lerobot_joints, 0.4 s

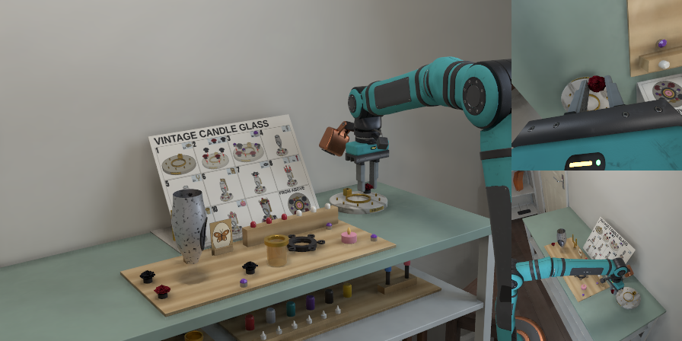R joints 4 11 94 0 75 -14, 760 -47 891, 0 0 -100, -17 99 0, 30. Camera -759 833 1424, 90 -34 -27, -36 -93 -4
{"j1.pos": 3.9, "j2.pos": 10.8, "j3.pos": 94.1, "j4.pos": 0.3, "j5.pos": 75.0, "j6.pos": -13.5, "grip.pos": 27}

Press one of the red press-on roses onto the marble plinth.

{"j1.pos": 9.1, "j2.pos": 17.3, "j3.pos": 87.4, "j4.pos": 0.1, "j5.pos": 74.9, "j6.pos": -19.2, "grip.pos": 18}
